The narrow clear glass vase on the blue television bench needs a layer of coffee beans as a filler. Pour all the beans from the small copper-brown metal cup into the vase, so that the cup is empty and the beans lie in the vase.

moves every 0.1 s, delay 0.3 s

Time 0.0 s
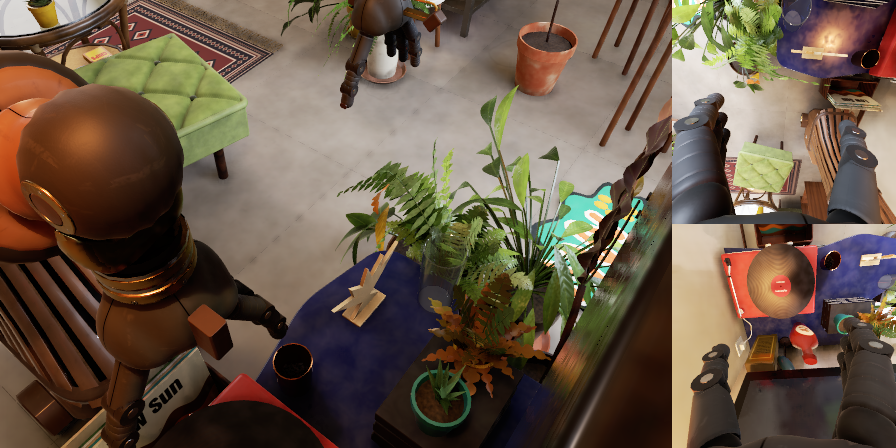C550 R474611298500600500561500579126t500425645i523574647m500574647r477574647e403581338 L516633432500600500439500421126t500576645i523426647m500426647r477426647e455600487

hold
R500501500 L500501500
R500506500e500507500 L500506500e500507500
R499513500e500514500 L500513500e500514500
R500519500e500519500 L500519500e500519500
R500523500e499521500 L500523500e499521500
R500525500e499522501 L499525500e498522500
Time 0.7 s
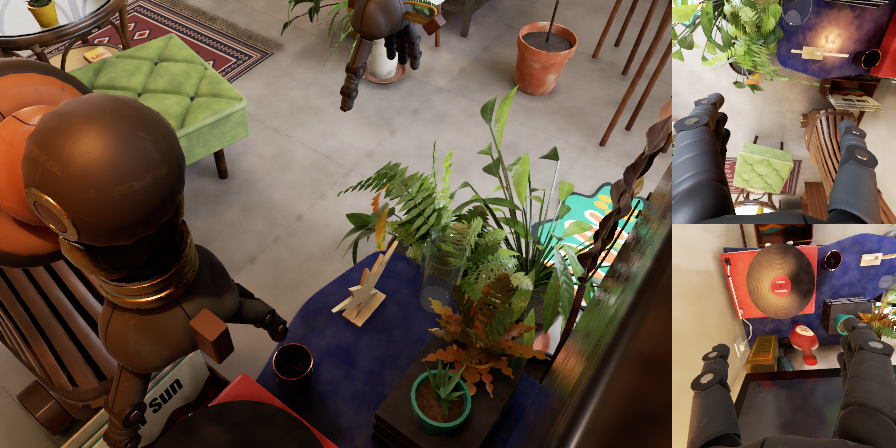C550 R474615298500600500561500579126t500425645i523574647m500574647r477574647e403584338 L516636432500600500439500421126t500576645i523426647m500426647r477426647e455603486

R500522500e500521500 L499521500e499521500
R499521500e500521500 L500520500e500521500
R499520500e500521500 L500520500e500520500
R500518501e500520500 L500519500e500519500
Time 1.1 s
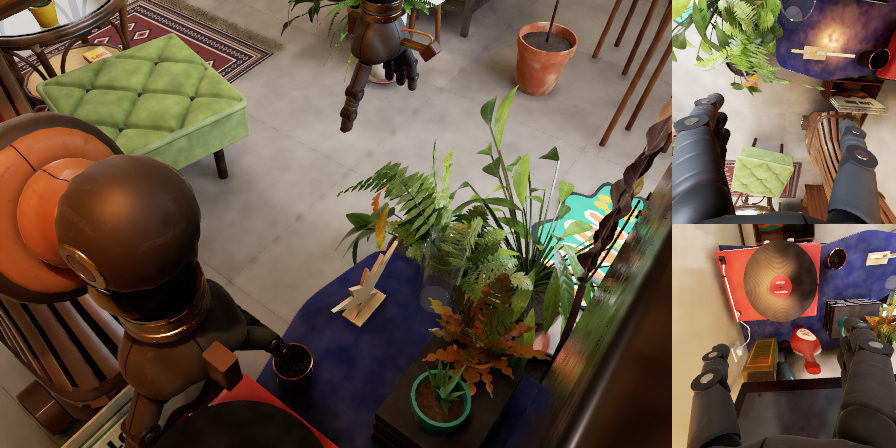C550 R474625298500600500561500579126t500425645i523574647m500574647r477574647e403593338 L516647432500600500439500421126t500576645i523426647m500426647r477426647e454613486

R500518501e500519500 L500518500e500519501
R500518500e500519500 L500519501e500519501
R500519500e500520500 L500519501e500519501
R500519500e500520500 L500519500e500520500
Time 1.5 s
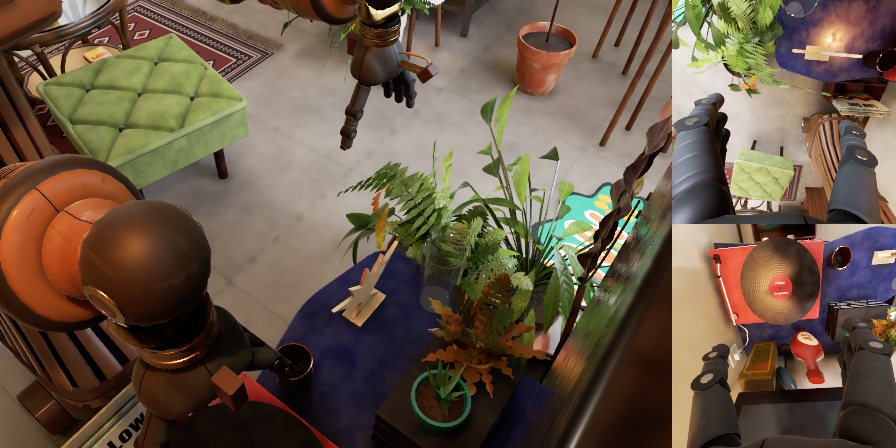C550 R474635298500600500561500579126t500425645i523574647m500574647r477574647e402602338 L517657432500600500439500421126t500576645i523426647m500426647r477426647e454622486

R499520500e500520500 L500519500e500520500
R499518500e500520500 L499518500e500520500
R500517500e501519500 L499517500e501520500
R500514500e501518499 L500514500e502519501
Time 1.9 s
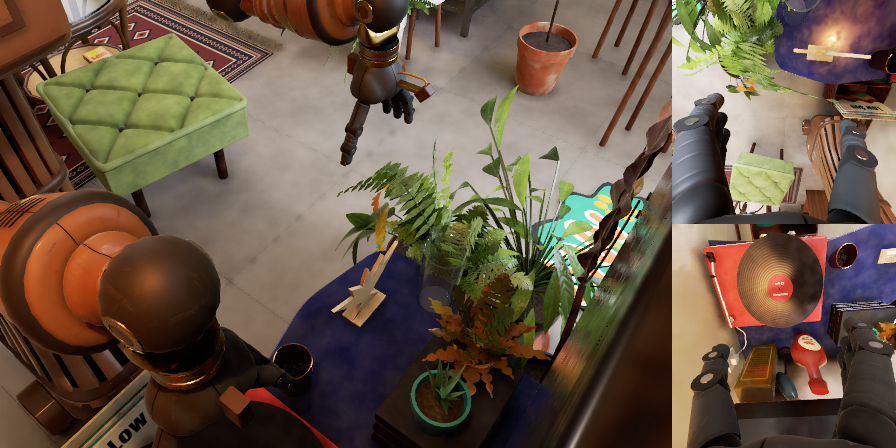C550 R474644298500600500561500579126t500425645i523574647m500574647r477574647e402611338 L517666432500600500439500421126t500576645i523426647m500426647r477426647e454630486

R500508500e501512500 L500508500e502511501
hold
hold
hold
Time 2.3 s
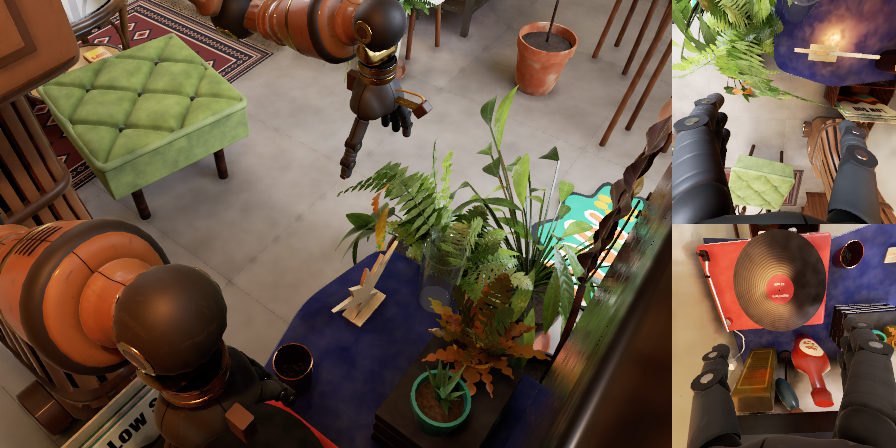C550 R474649298500600500561500579126t500425645i523574647m500574647r477574647e403618338 L516671432500600500439500421126t500576645i523426647m500426647r477426647e455638487

hold
hold
L498495493498503500500t500492500i500508500m500508500r500508500
L495490485495507500500t500488500i500512500m500512500r500512500
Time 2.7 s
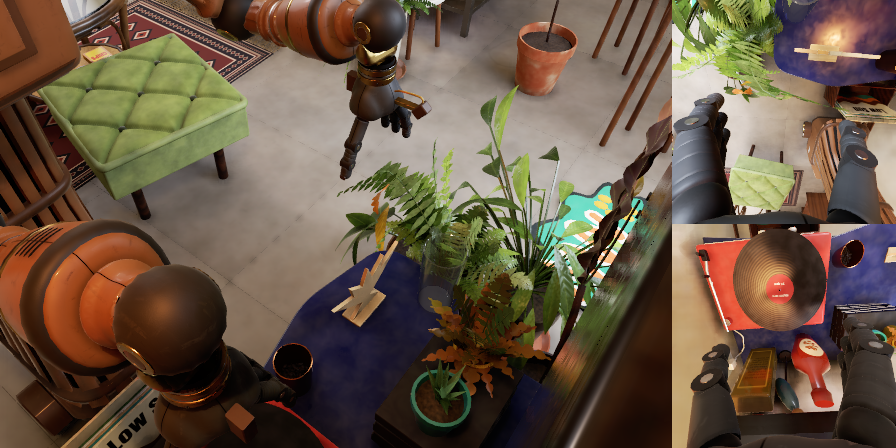C550 R474649298500600500561500579126t500425645i523574647m500574647r477574647e403618338 L516671432500600500439500421126t500576645i523426647m500426647r477426647e455638487

L491488475493510500500t500489500i500511500m500511500r500511500
L487490467491512499500t500491499i500511499m500511499r500511499
L482495459490514499500t500493500i500510500m500510500r500510500
L479501455490514498500t500494500i500504500m500504500r500504500
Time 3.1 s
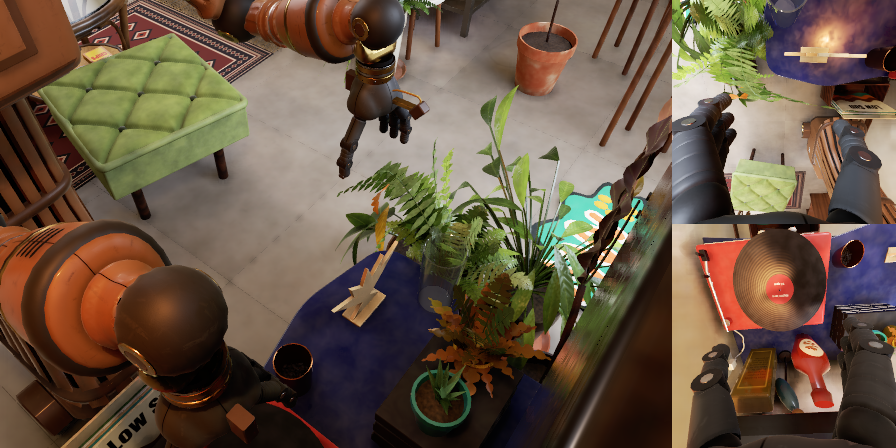C550 R474649298500600500561500579126t500425645i523574647m500574647r477574647e403618338 L514667424500600492430494429108t500564645i523438647m500438647r477438647e455639484

L477508454490514497500t500494500i500503500m500503500r500503500
L476514455490513497500t500498501i500504500m500504500r500504500
L476518457490512497500t500501499i500502500m500502500r500502500
L477522458491512497500t500497499
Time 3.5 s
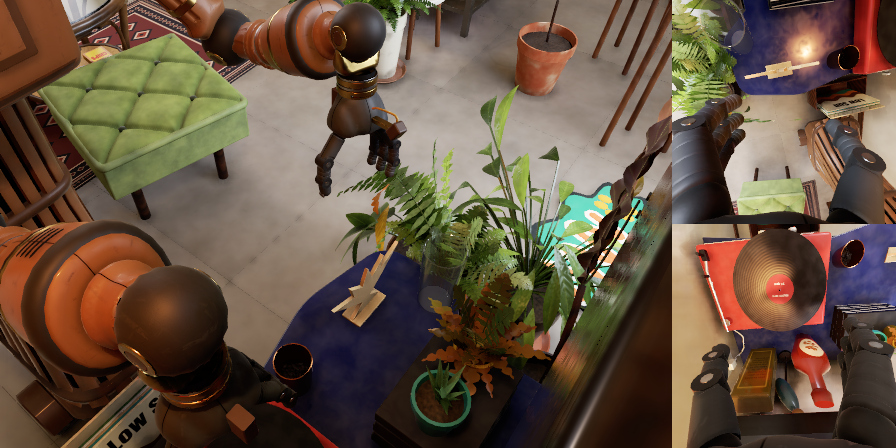C550 R474649298500600500561500579126t500425645i523574647m500574647r477574647e403618338 L504668404500597477416488447094t500557646i523445647m500445647r477445647e449646472

L477526459492511496500t500490500i500505500m500505500r500505500
L477528460491511496500t500497500i500499500m500499500r500499500
L478531463491511495500i500499500m500499500r500499500
L480533464492510494500
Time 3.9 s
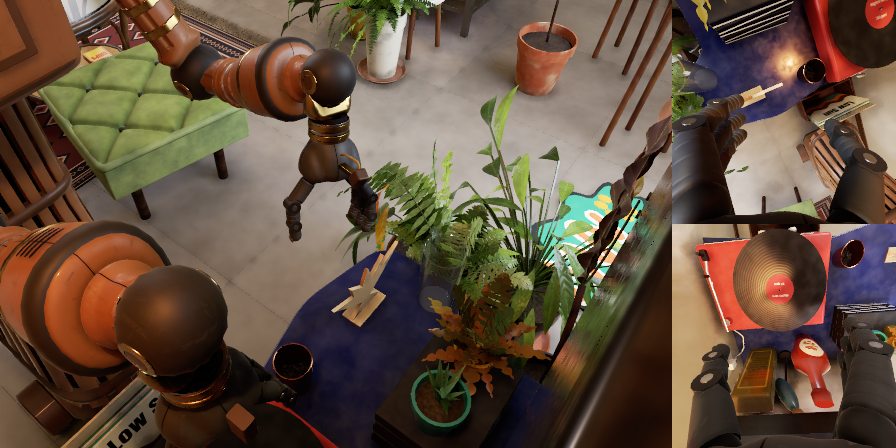C550 R474649298500600500561500579126t500425645i523574647m500574647r477574647e403618338 L496677387500594466408486462089t500555645i523448647m500448647r477448647e435654458

L482536466492510494500
L484538468491510494500
L487539474491509493500
L491536479492509493500
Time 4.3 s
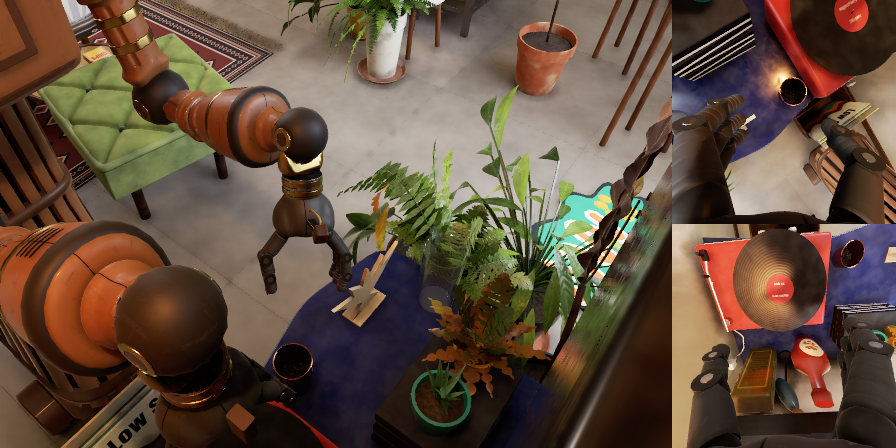C550 R474649298500600500561500579126t500425645i523574647m500574647r477574647e403618338 L487692370501589454403490480089t500554645i523447647m500447647r477447647e421658448

L495529486494507494500
L498520492496504496500
L499510498498502498500
L500502500
